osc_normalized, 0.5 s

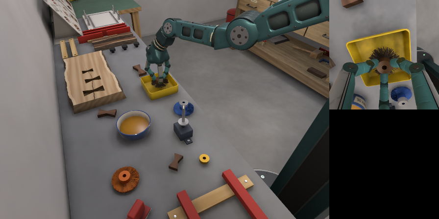R 452 -478 899, 0 0 -100, -83 56 0, 27, tips 0 -22 153, 20 11 152, -17 10 152. Base. Camera 609 277 1430, -16 -71 -68, -96 26 -4

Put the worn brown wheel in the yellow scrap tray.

[0.004, -0.005, -0.127, 0.000, 0.000, 0.000, 0.85, 0.000, -0.005, 0.000, -0.001, 0.000, 0.006, -0.005, 0.006, 0.006, 0.000, 0.000, 0.000]
